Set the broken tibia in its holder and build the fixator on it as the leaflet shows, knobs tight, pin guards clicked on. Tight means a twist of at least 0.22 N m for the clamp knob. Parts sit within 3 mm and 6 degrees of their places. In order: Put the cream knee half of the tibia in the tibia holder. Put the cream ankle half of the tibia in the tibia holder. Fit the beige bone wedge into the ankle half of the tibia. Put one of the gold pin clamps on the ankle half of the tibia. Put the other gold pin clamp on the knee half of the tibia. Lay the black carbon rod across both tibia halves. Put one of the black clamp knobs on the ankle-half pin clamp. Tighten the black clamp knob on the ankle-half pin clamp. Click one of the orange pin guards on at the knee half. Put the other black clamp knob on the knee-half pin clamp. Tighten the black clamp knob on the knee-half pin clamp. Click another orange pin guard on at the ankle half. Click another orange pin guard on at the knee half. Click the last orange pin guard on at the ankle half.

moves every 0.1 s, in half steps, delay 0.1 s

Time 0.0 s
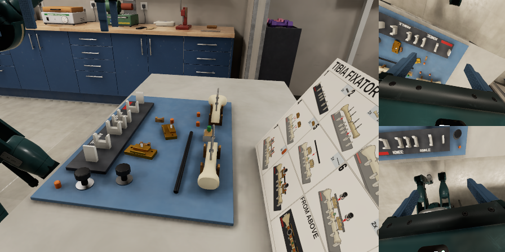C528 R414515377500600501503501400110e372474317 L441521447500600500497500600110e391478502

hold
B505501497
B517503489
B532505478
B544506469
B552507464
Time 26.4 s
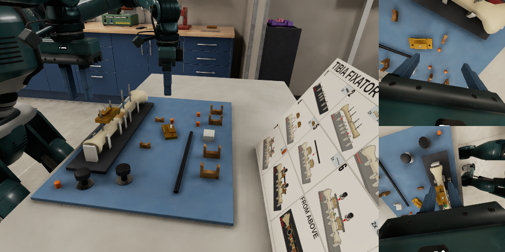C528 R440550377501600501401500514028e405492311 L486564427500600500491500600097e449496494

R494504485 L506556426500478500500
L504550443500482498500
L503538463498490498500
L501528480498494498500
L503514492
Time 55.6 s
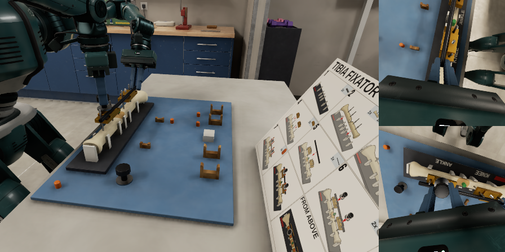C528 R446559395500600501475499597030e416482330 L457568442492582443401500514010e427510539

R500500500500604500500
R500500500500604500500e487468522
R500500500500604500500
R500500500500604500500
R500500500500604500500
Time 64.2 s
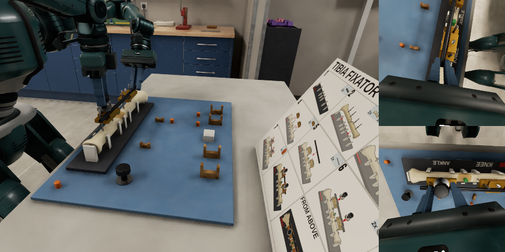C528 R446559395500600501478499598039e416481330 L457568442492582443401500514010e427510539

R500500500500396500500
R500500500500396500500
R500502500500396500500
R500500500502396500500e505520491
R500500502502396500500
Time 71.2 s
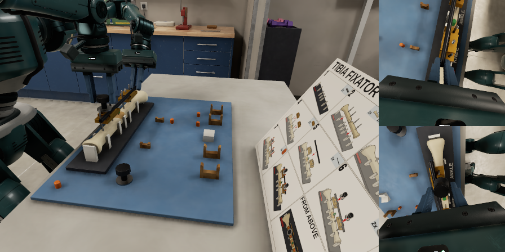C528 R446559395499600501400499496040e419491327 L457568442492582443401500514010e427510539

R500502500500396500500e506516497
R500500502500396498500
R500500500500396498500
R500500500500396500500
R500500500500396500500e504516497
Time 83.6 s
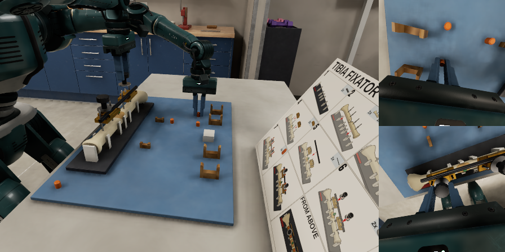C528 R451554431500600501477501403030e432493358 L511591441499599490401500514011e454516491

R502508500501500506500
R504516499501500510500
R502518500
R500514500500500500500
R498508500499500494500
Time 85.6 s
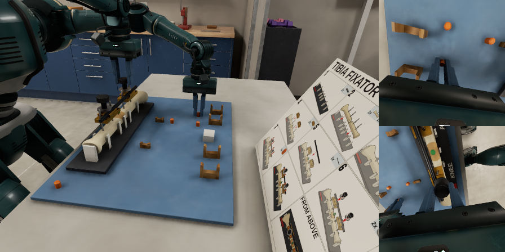C528 R451558431500600501404499529030e429485362 L511591441499599490401500514011e454516491

R500500500500606500500
R500500500500606500500
R500498500500606500500
R500498500498606500500e477466525
R500498500498606500500
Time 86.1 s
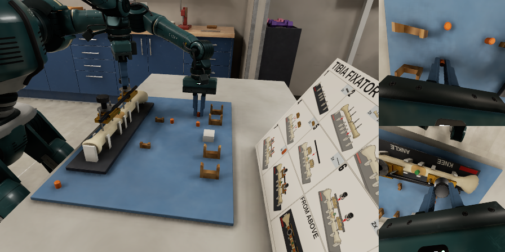C528 R451558431499600501473499596030e424477366 L511591441499599490401500514011e454516491

R502498500500606498500
R502498498500604498500
R500498498500604500500
R500500500498606500500
R500500500498606500500e485488520
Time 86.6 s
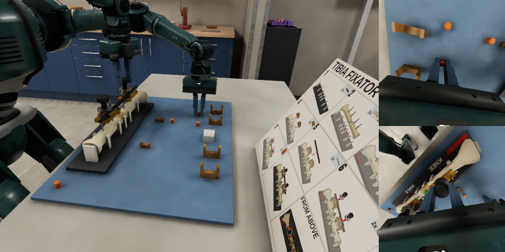C528 R451558431500600501567499574030e417469373 L511591441499599490401500514011e454516491

R500498500500602500500e493496507
R500498500500582500500
R500498500500556500510
R500498500500510500509
R500500500500464500500
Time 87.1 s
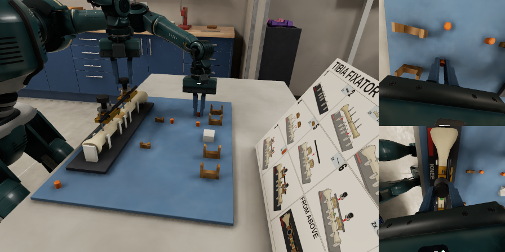C528 R451558431500600501599500511035e414466378 L511591441499599490401500514011e454516491

R500502500500426500500
R500500500500402500500
R500500500500392500500
R500500498500392498500
R500500500500392498500
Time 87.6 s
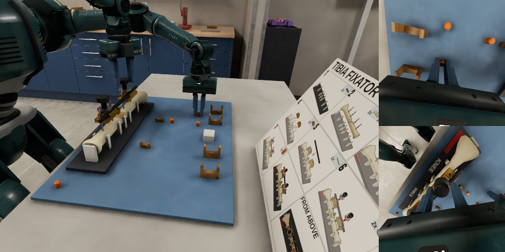C528 R451558431500600501561500579039e419471371 L511591441499599490401500514011e454516491

R500502500500392500500
R500502500500394500500
R500500500500394500500
R500500500500392500500
R500500500500392500500
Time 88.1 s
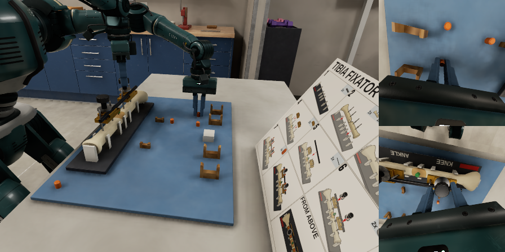C528 R451558431500600501464499593039e426480364 L511591441499599490401500514011e454516491

R500500500500392500500
R500500500500392500500e513524490
R500500500500392500500
R500500500500392500500
R500500500500392500500
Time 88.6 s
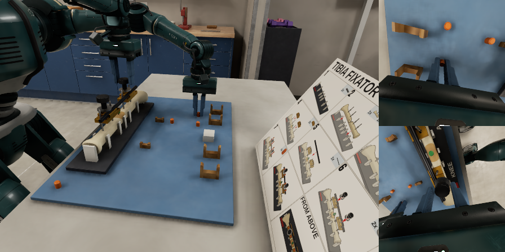C528 R451558431500600501401500517039e430488361 L511591441499599490401500514011e454516491

R500500502500394500500
R500502502500394500500
R500502500500392500500e508520497
R500500498500392500500
R500498500500392500500
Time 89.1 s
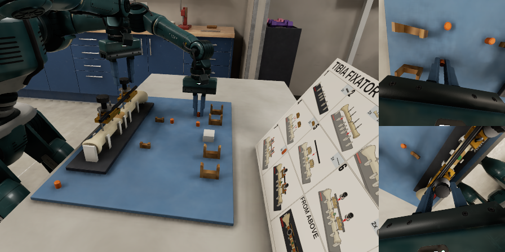C528 R451558431500600501434500425039e433495359 L511591441499599490401500514011e454516491

R498500500498392500500
R500500500500392500500
R500502500500392500500
R500500500500392500500e504514499
R500500500500392500500
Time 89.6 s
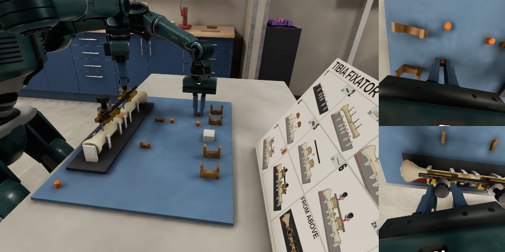C528 R451558431500600501530501405039e435501358 L511591441499599490401500514011e454516491

R500500500500396500500
R500502500500416500500
R500500502500440500500
R498500500500466500500
hold
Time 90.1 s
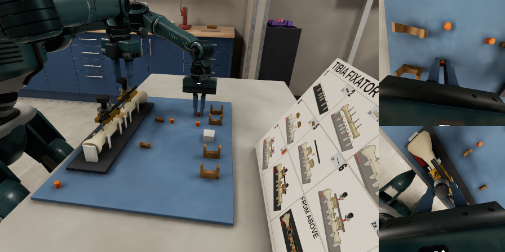C528 R451558431500600501588501453039e436505357 L511591441499599490401500514011e454516491

hold
hold
R500500500500524500461
R500500500500550500500
R500500500500576500500e496482503
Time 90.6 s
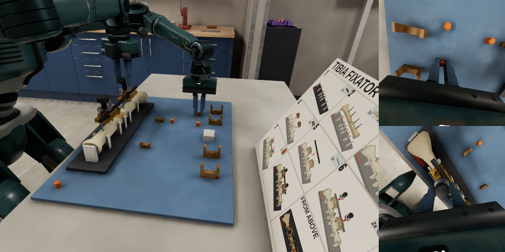C528 R451558431500600501583501444031e436505357 L511591441499599490401500514011e454516491

R500500500500596500500
R500500500500606500500
R500500500500608500500
R500500500500606500500
R500500500500606500500e493476505
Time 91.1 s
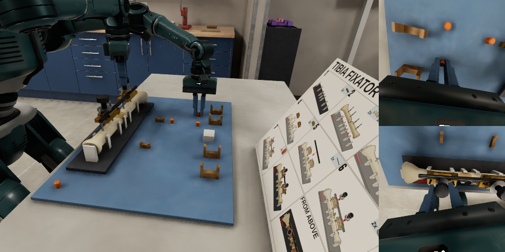C528 R451558431500600501505501400030e435501358 L511591441499599490401500514011e454516491

R500500500500608500500
R500500500500608500500
R500500500500608500500
R500500500500608500500e491474505
R500500500500608500500
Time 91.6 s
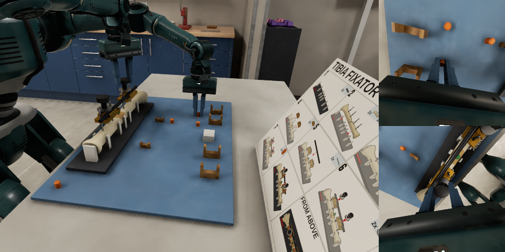C528 R451558431500600500418500443030e433495359 L511591441499599490401500514011e454516491

R500500500500606500500
R500500500500606500500
R502500500500608500500e487470510
R502500500500608500500
R500500500500608500500
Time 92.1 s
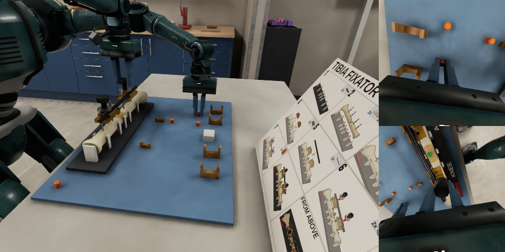C528 R451558431499600500409499541030e430488361 L511591441499599490401500514011e454516491

R500500500500608498500
R500500500500606498500e482468515
R502500500500606500500
R502500500500608500500
R502500500500608498500
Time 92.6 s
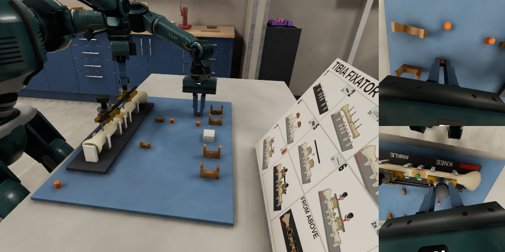C528 R451558431499600501487499599030e426480364 L511591441499599490401500514011e454516491

R500500500500606498500e475464524
R502500498500606500500
R502500498500608500500
R502500500498608500500
R500500500498604498500
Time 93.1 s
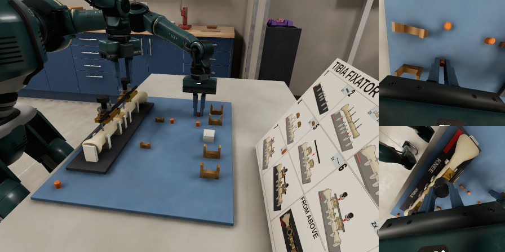C528 R451558431499600501578500563030e420472370 L511591441499599490401500514011e454516491

R500500498500584498500
R500500498500556500510
R502500500500510500500
R500500500500464500500
R498500500500426500500
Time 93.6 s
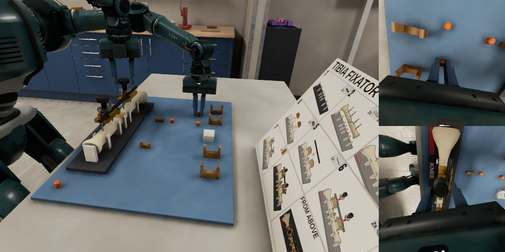C528 R451558431500600501598500522040e416468375 L511591441499599490401500514011e454516491

R500500500500402500500
R500500500500392500500
R500500500500392500500
R500500500500392500500
R500500500500392500500e520526481
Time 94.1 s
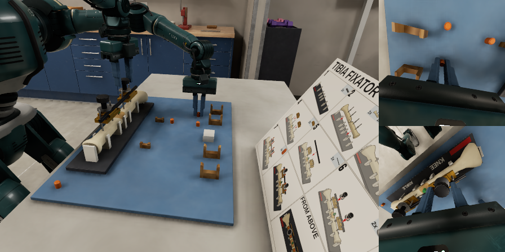C528 R451558431499600501540500592040e422474368 L511591441499599490401500514011e454516491

R500500500500392500500
R500500502500392500500
R500502500500392500500
R500502500500392500500
R500500500500392500500
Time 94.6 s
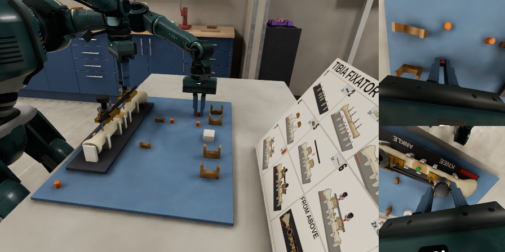C528 R451558431500600500442500581040e428483363 L511591441499599490401500514011e454516491

R500500500500394500500
R500500500500394500500e511524490
R500500500500392500500
R500500500500392500500
R500502500500392500500
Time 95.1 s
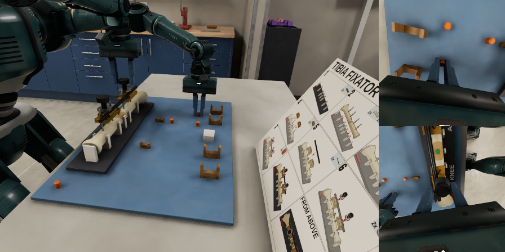C528 R451558431500600500400500493040e431490360 L511591441499599490401500514011e454516491

R500502500500392502500e507520495
R498500500500392502500
R500500500500392500500
R500500500500392500500
R500500500500392500500
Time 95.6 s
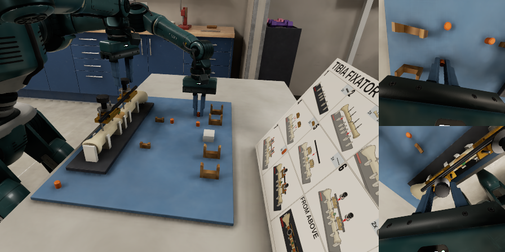C528 R451558431500600500455500411040e434497358 L511591441499599490401500514011e454516491

R500500500500392500500
R500500500500392500500
R500500500500392500500e504514499
R500500502500392500500
R498500500500396500500
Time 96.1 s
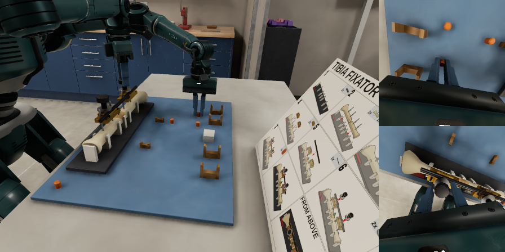C528 R451558431500600501553501415040e435503357 L511591441499599490401500514011e454516491

R500500500500414500500
R500500500500438500500
R500500500500468500500
R500500500500490500500
hold
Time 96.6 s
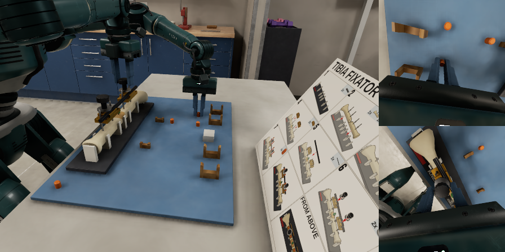C528 R451558431500600501591501459040e436506357 L511591441499599490401500514011e454516491

hold
R500500502500524500460
R500500502500550500500
R500500500500576500500e496482501
R500500498500596500500
